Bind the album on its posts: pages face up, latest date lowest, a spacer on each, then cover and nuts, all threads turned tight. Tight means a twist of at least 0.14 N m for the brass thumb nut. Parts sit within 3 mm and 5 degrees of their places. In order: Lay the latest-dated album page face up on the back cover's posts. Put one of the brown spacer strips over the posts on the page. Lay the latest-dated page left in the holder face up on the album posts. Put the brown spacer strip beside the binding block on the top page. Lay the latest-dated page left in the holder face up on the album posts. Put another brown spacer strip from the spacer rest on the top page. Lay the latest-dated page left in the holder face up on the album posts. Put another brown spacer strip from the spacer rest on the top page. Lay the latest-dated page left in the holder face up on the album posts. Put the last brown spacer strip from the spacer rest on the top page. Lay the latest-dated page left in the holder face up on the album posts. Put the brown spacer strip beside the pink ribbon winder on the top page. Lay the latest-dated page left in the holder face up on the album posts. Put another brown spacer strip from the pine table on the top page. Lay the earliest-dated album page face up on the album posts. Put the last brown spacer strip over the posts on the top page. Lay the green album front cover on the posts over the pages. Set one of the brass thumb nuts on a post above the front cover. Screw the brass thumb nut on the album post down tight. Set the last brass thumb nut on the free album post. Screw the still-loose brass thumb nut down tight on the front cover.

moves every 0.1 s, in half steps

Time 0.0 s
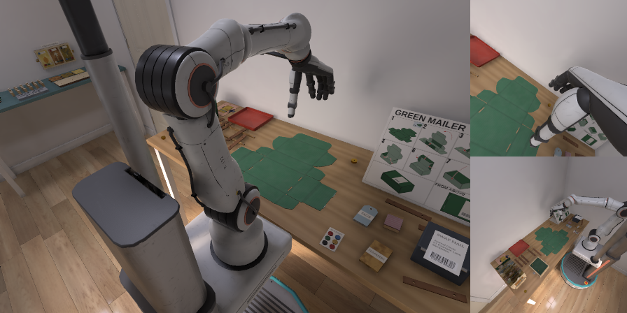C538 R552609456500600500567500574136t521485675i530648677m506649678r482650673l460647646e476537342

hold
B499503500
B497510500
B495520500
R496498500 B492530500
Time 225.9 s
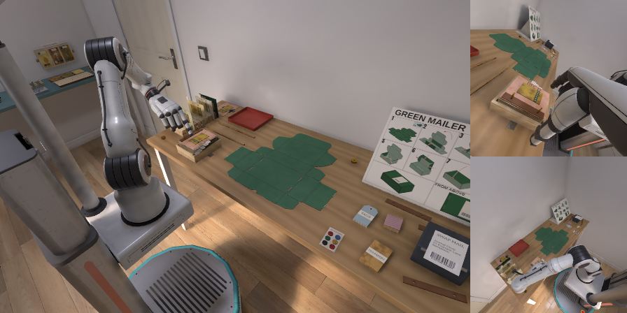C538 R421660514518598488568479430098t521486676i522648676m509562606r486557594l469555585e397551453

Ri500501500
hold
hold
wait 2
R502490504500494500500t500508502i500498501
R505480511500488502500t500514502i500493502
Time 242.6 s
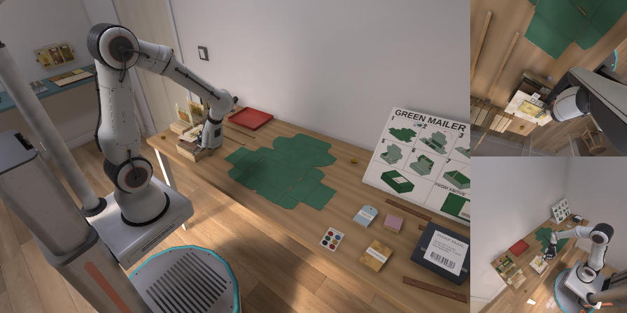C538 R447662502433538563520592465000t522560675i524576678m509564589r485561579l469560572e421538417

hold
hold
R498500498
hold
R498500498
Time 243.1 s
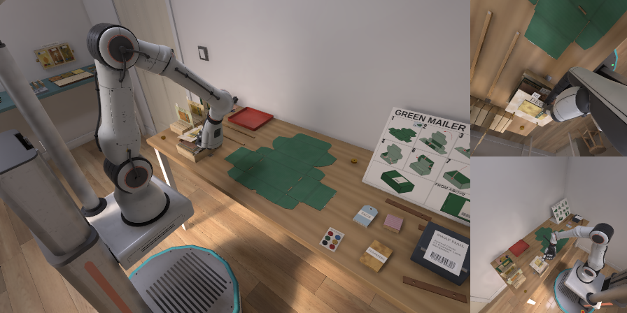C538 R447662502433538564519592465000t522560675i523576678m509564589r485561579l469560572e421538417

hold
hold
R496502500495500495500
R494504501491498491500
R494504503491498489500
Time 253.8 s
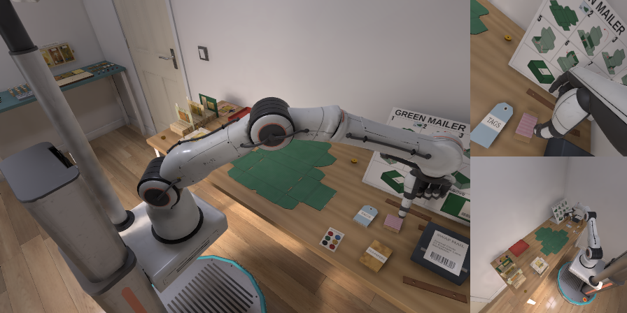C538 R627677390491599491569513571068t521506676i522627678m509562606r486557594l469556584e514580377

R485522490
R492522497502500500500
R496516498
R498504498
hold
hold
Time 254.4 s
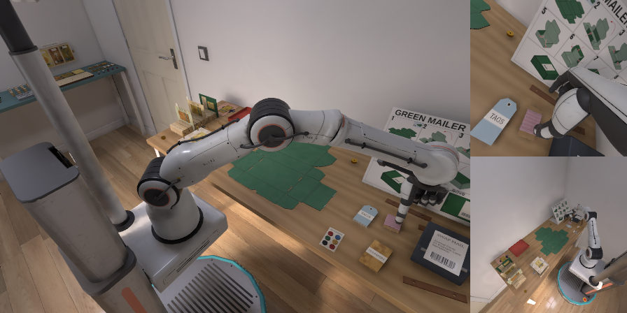C538 R626681389491599491569512571068t521506676i522627678m509562606r486557594l469556584e514580376

hold
R498502500
R498506500
R496510500
R496508500
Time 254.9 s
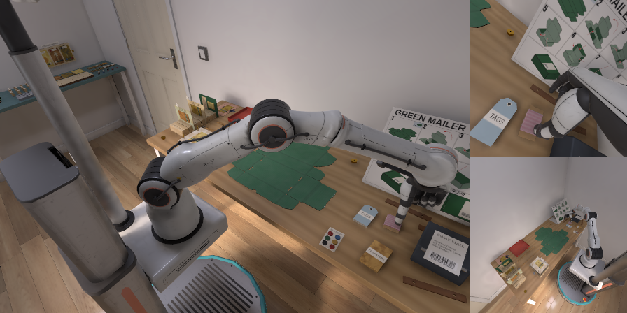C538 R626683390491599491569512571068t521506676i522627678m509562606r486557594l469556584e514581376

R498508500
R498508498
R498506498
R496498500
R496496500
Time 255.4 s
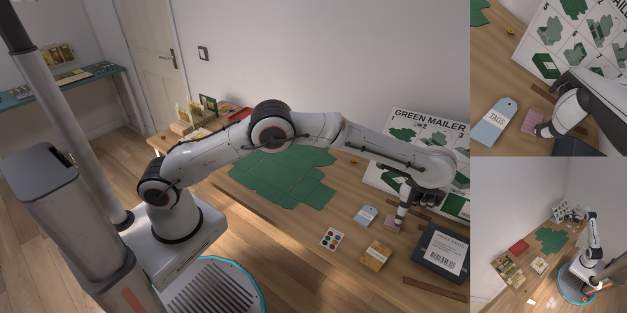C538 R626684390492599492569512572068t521506676i522627678m509562606r486557594l469556584e514581376

Ri499500501
hold
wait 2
R498498498
R496496497i500499499
R487496490
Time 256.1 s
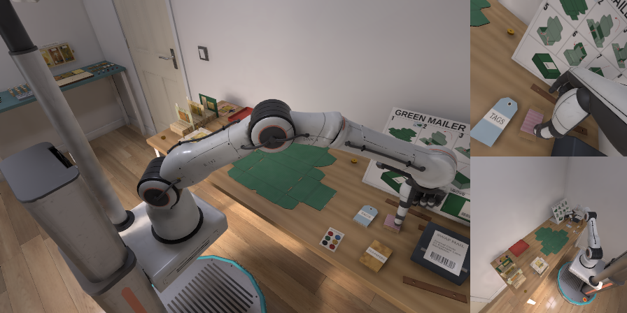C538 R626684389491599491569512572068t521505676i521627678m509562606r486557594l469556584e514581376

R480496482
R475496477i500501500
R475498477
R484498486
R493496495
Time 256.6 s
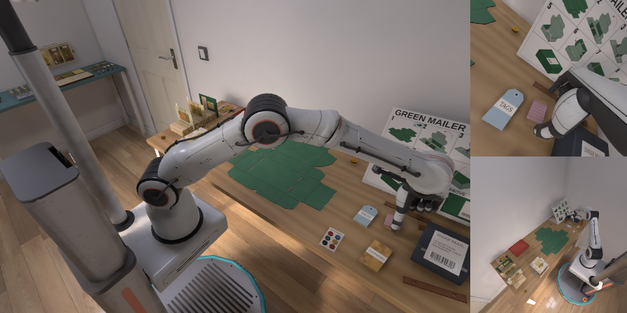C538 R621683384492599492569512571068t521505676i521627678m509562606r486557594l469556584e511576374

R500482502
R500468504
R500472504
R498488502
hold
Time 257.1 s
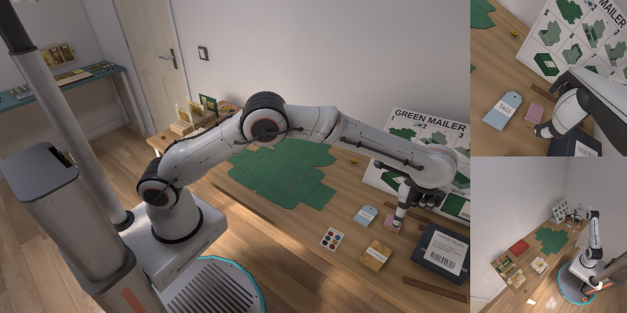C538 R621679385491599491569512571068t521505676i521627678m509562606r486557594l469556584e510575374

hold
R506498499502500498500t500506500i500493500
R516498500503500496500t500512500i500488500
R520500502505500495500t500512500i500487500
R518500502505498495500t500510498i500487491
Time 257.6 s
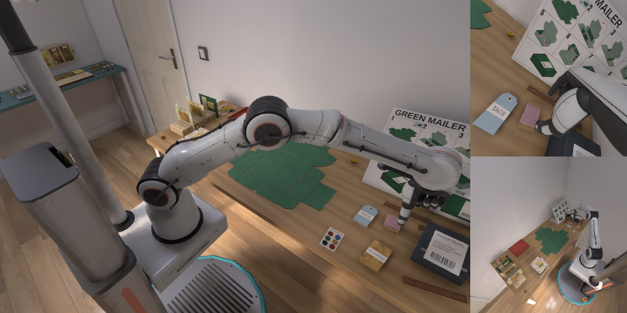C538 R625680385494600494569509572050t521517676i521614678m509562606r486557594l469556584e512577374

R518502502505498493500t500509492i501488483
R518502502505500493500t500510485i502489480
R518506500505500493500i502490488
R520506500505500493500i502490495
R520508500505500495500t502506491i501492499
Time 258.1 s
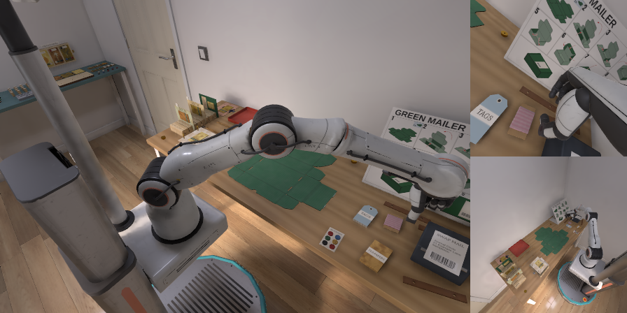C538 R631681386499600499569502573029t522529661i524595657m509562606r486557594l469556584e514582372

R518508502505500495500t503511493
R518510502505498493500t502511495
R518508502t499498502i500498499
R510504501502500496500t499501501i501492497m500500497r500500497l501500498
R502498500502500498500t501503499i500499500m500501500r500500499l501500500
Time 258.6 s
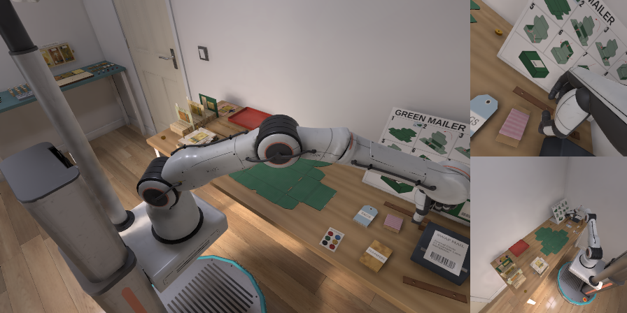C538 R636684386502600502568497573017t523537657i525588655m509562604r486557593l470556583e517589371

Rt502508496i501496499m500500499r500500498l501500499
Rt501503499i499504502m500500502r500500502l500500502
R498500502r500500501l500500501
R498502502
R496506500
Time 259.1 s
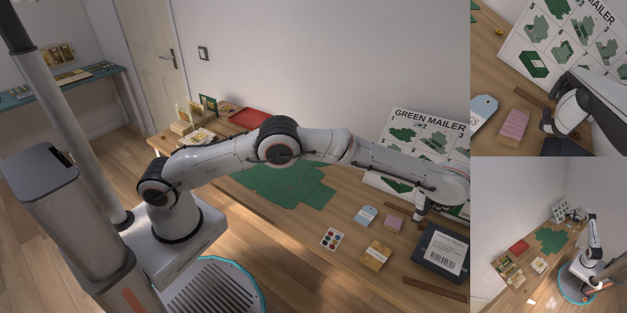C538 R636684386502600502568497573014t524541655i524592657m509562605r486557594l470556584e517589371

R496508500
R496510500
R496510500
R496508500
R498508500
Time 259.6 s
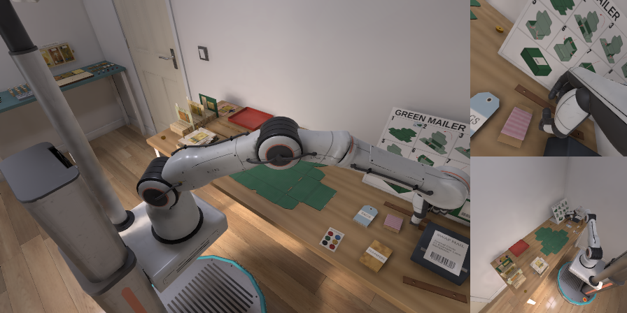C538 R635688387502600502568497573015t524541655i524592657m509562605r486557594l470556584e518590371

R498508500
R498508498
R498508498
R498510500
R498510500
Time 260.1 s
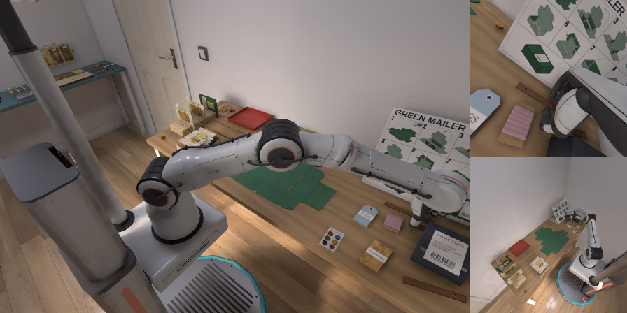C538 R635691387502600502568497573015t524541655i524592657m509562605r486557594l470556584e518592371

R496508500
R498508500
R498498500
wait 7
R496500500
R496502500t500504500i500497500
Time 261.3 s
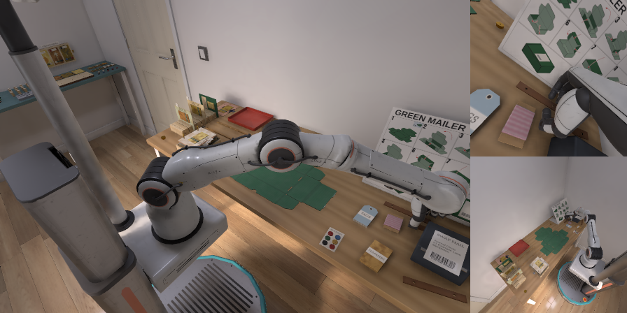C538 R635691387502600502568497573015t524541655i524592657m509562605r486557594l470556584e519592371

Rt500506500i501495500
hold
Ri501495500
Ri500495500
Rt500501500i500495500
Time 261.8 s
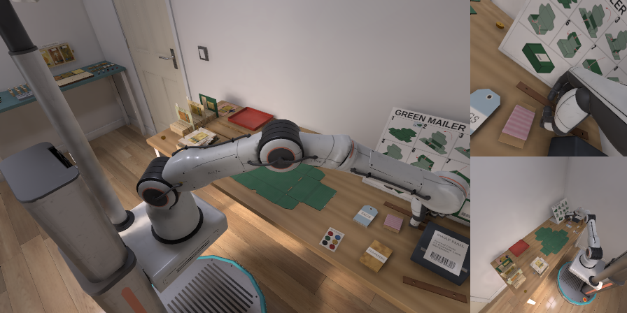C538 R635691387502600502568497573006t524547655i525586656m509562605r486557594l470556584e519592371

Rt500502500i500495500
Rt500503500i500495500
Rt500499500i500499500
Rt501504498i501496498m500500498r500500498l500500499
Rt501508496i501492496m500499495r500500496l501500496
Rt501512495i502489495r500500496l501501496
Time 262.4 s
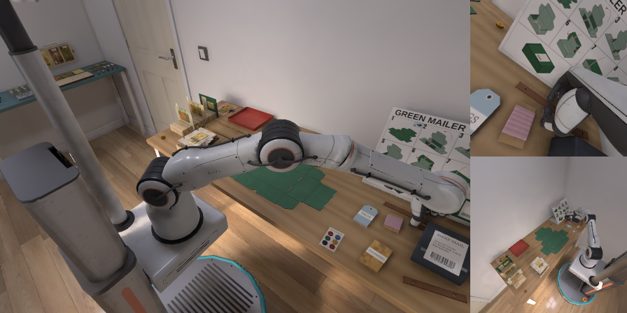C538 R635691387502600502568497573003t524547655i525583656m509561602r486557591l470556582e519592371

R498500498m500500495r500500496l501501496
R498492498t501513495i502488495m500500495r500500496l501501496
R496480498i502488494r500500496
R498458500t502513494m500500496r500501496l500501497
R498446500m500500496r500501496l500501497
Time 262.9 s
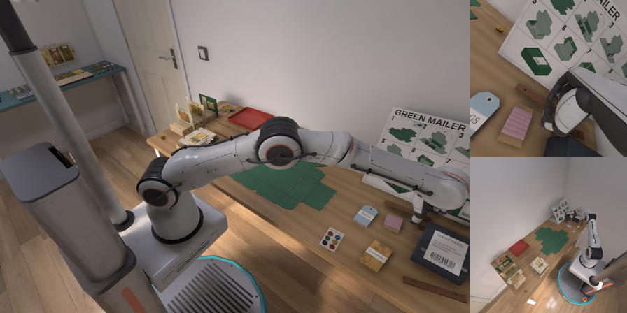C538 R635686386502600502568497573003t524547655i525583657m509561595r486557585l470557576e518590371

R498460500
Rm500501496r499501497l500501497
R498500500500500500500
R498498500r499502498l500501498
Rm500502498r500502498
R496496500
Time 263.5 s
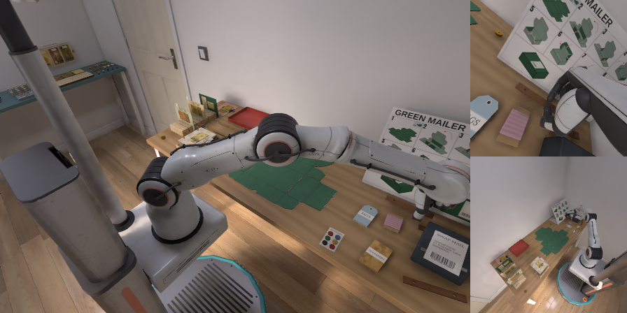C538 R635683386502600502568497573004t524547655i525582657m509563590r486559580l469559573e517588371

R487488508500500504500r500502499
R476478515503502510500
R459462527504502520500
R442452535505502528500
R431448545504504530500
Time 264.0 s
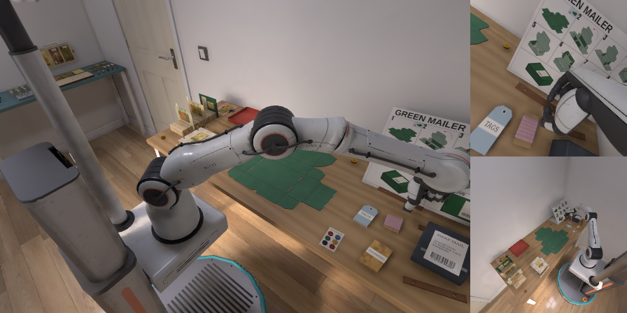C538 R627676392490599505569503572005t524547655i525582657m509564589r486561580l469559572e515582373

R423452548502506534500
R418458554500506534500
R416464553498506534500
R414468555496508533500
R414472557492510533500
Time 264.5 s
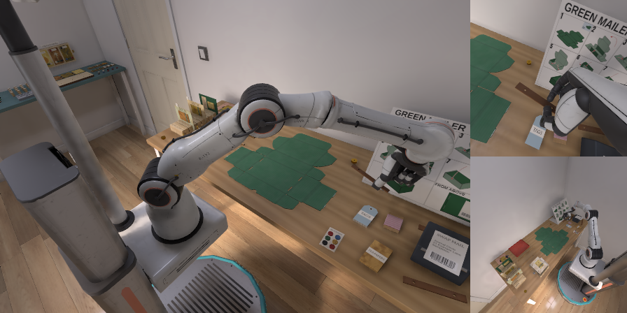C538 R604665406462592506570524567005t524547655i525582657m509564589r486561580l469559572e508571380

R413476559490510531500
R410480557488510530500
R410480557485510528500
R411482559483510526500
R411484559483512524500
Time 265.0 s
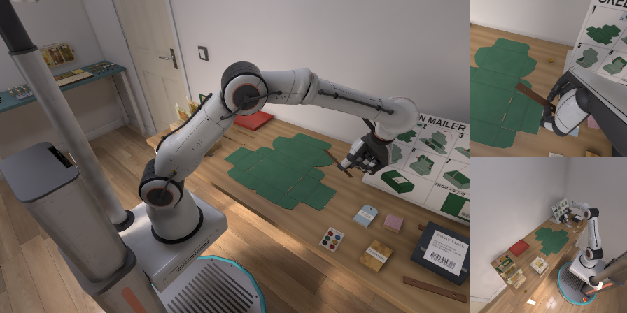C538 R580659421441580501567549556005t524547655i525582657m509564589r486561580l469559572e499560389

R408486558480512521500
R408488558478512519500
R407488560478514517500
R409490560475514513500
R407490560475514511500
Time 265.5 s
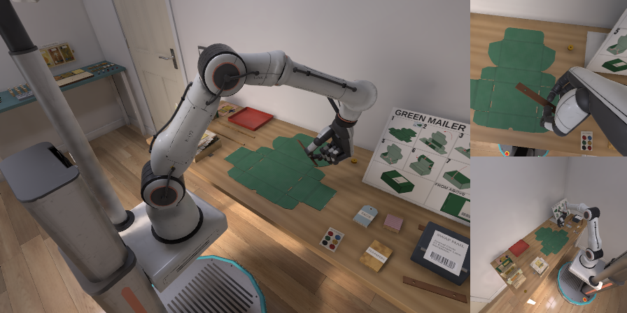C538 R555656437429570495564568535005t524547655i525582657m509564589r486561580l469559572e487552397

R408492558475516509500
R406492558474516505500
R406494558474516501500
R404494558474516499500
R406494556473516497500
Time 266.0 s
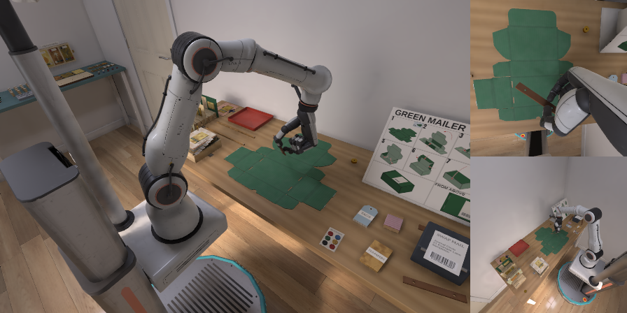C538 R529654452425566490566575507005t524547655i525582657m509564589r486561580l469559572e473545403

R406494556475516495500
R406496558477518493500
R406496556476518489500
R406496556478518487500
R408496556480516484500
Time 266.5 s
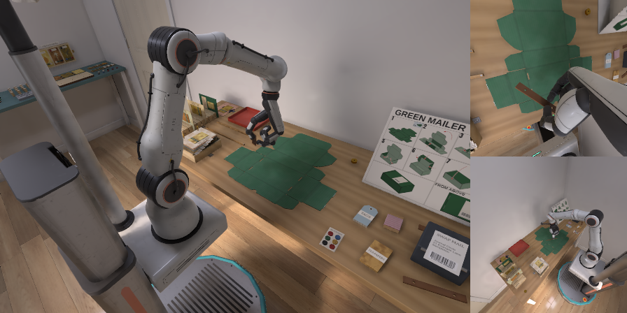C538 R504653468430571488572567479005t524547655i525582657m509564589r486561580l469559572e460542408

R408498556482516484500
R404498556484518482500
R406498554485518478500
R406500554487518475500
R404500556489518475500
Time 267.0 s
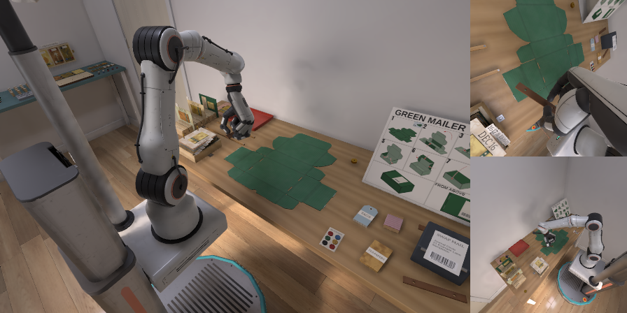C538 R479654483445582486578545457005t524547655i525582657m509564589r486561580l469559572e450541414

R406502556493518475500
R406504554495518474500
R404506554497518472500
R406506552500516470500
R408508552502516469500
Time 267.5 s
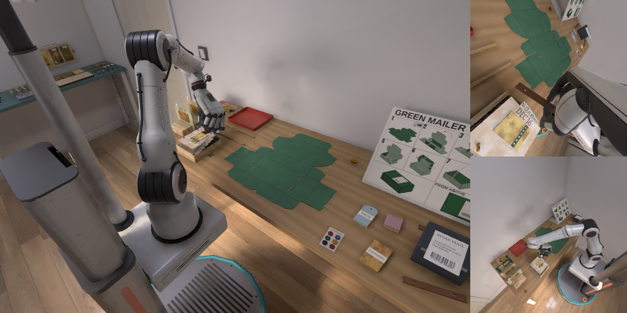C538 R454656499468594489579520442005t524547655i525582657m509564589r486561580l469559572e439545425

R408512552507516471500
R409516549509514471500
R415518545511514472500
R422520542511512474500
R443516531508508483500
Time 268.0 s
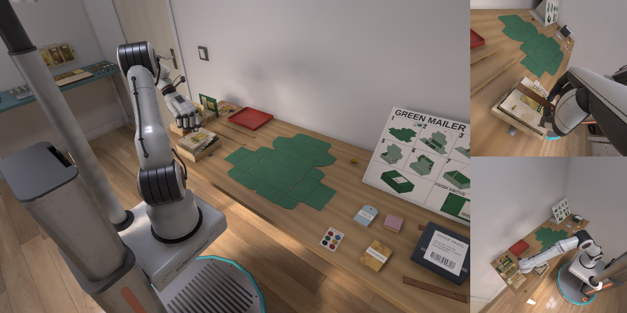C538 R431661513496600498574501432005t524547655i525582657m509564589r486561580l469559572e425555438

R464510519507506489500
R487502508
hold
R502498500
hold
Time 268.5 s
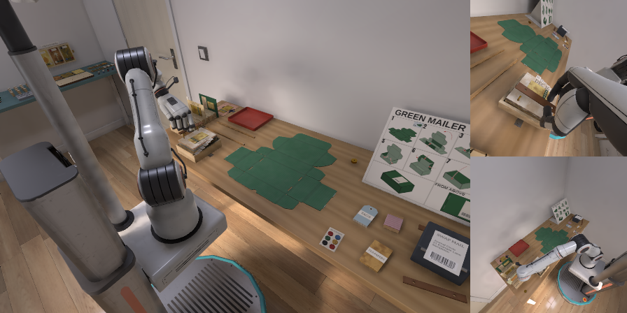C538 R426663516502600501572499430005t524547655i525582657m509564589r486561580l469559572e422558441

hold
hold
R503498496
R505498495
R503498496
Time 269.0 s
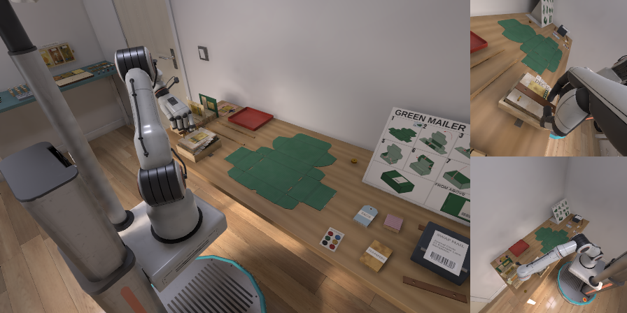C538 R426663515501600501572500430005t524547655i525582657m509564589r486561580l469559572e422558441

hold
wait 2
R498500500
R496500502
R493502505500498500500
R493502505
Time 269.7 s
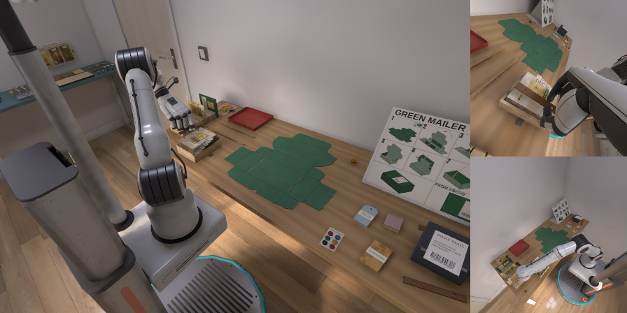C538 R425663516501600501572500431005t524547655i525582657m509564589r486561580l469559572e422558442

R493502505498498500500
R493502505
R493504505
R494504503502500502500
R500506500
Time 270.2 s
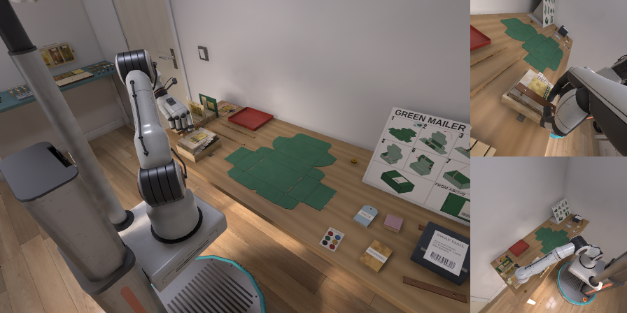C538 R423664518501600500573499431005t524547655i525582657m509564589r486561580l469559572e420560443

R503506496
R503506496
R503504496
R503504496
R502506496
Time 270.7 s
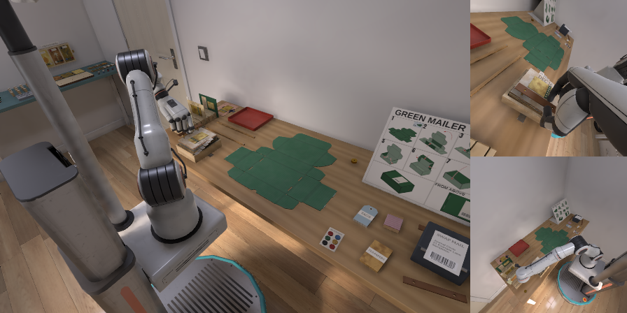C538 R424666517500600500573500431005t524547655i525582657m509564589r486561580l469559572e421560443

R500506498
R500506498
R500506498
R500506498
hold
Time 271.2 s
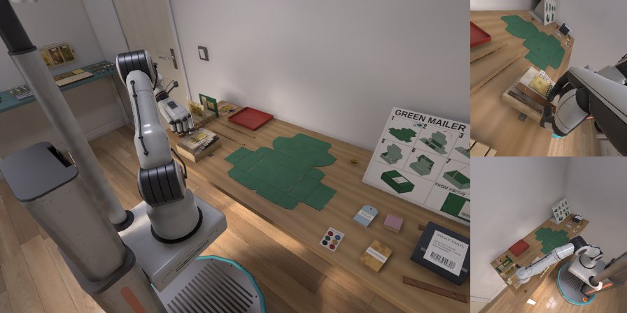C538 R424668517501600500573500431005t524547655i526582657m509564589r486561580l469559572e421561444

hold
R502508498
R502514498
R502520498498498500500
R500518500
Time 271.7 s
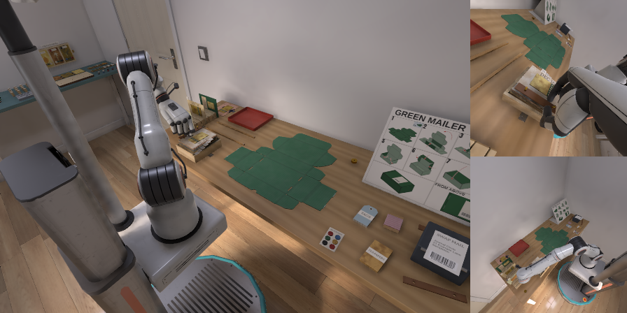C538 R424671517501600500573499432005t524547655i526582656m509564589r486561580l469559572e420562445

R500506500
R500500498t501510495i501492496
Rt500503499i500497499
Rt500499500i500501500
Rt500498500
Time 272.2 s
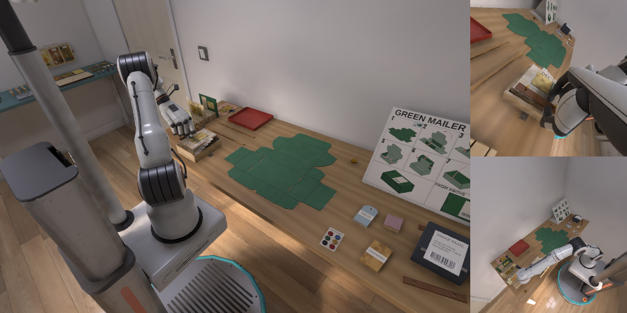C538 R424672518500600500573500432005t524547655i525583657m509564589r486561580l469559572e420562445

Rt500497500i500502500
Rt500496500i499505500m500499503r500499502l500499502
Rt500495500i499508500m500499508r500498506l501497504
Rt500497500m500497511r500498505l501497508
Rm500498510r500498509l501499505
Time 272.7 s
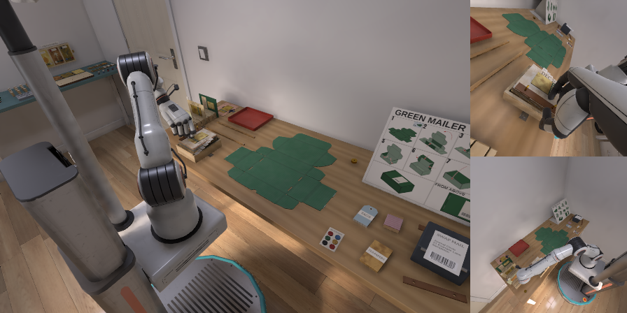C538 R424672518500600500573500432013t524542655i525590656m509562597r486559585l469556577e420563445

Rm500500508l500500503
Rr500499507l500500502
R502492498r500500503l500500502
R502482498m500500501r500500502l501500502
R502464498l501500502
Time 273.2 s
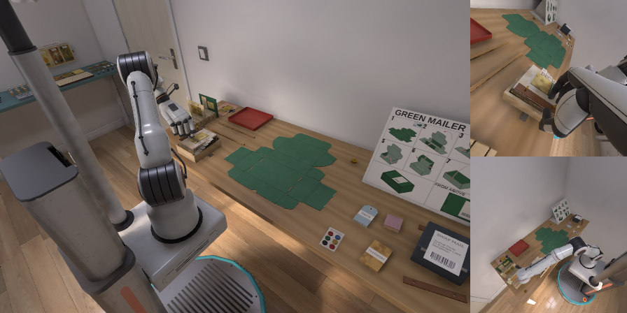C538 R424671518500600500573499432014t524541655i525592657m509562604r486557593l469556582e420562445

R500450498l501500502
R500448498l500500502
R500460498
R500480498
hold
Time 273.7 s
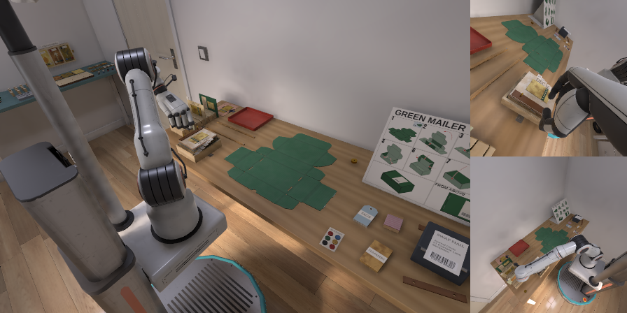C538 R424660518500600500573500432014t524541655i525592657m509562605r486557593l469556584e421559442

hold
hold
R502498496
Rt501496505i499506508
Rt500481517i496523519
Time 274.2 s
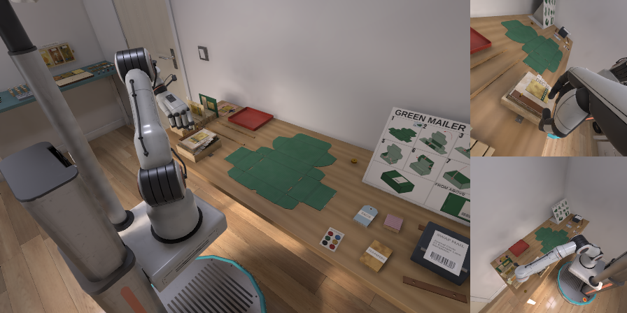C538 R424660518500600500573500432019t525539658i524596662m509562605r486557593l469556584e421559442

Rt501460522i496543520
Rt501454514i499543510
Rt498465503i501526501
Rt496483498i501513498
Rt496492498i500507498
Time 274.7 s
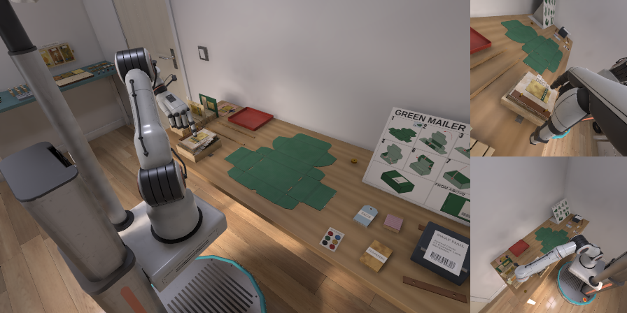C538 R424660517500600500573499432096t522487676i521647677m509562605r486557593l469556584e421559442

Ri500504499
hold
hold
hold
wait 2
R500494502500494500500t500509501i500496501
